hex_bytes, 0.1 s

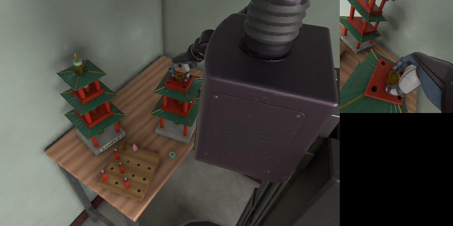R 35 627 764, -2 100 -1, -80 -1 60, 38, tips 13 13 104, 20 64 105, 5 65 105, -9 36 48, -18 35 43. Base. Camera 1703, 0 74 68, 100 0 0

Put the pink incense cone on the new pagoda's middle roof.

83281B79E8008008006FD8008128018007F28017FE7F38018017ED82C800800800800800800
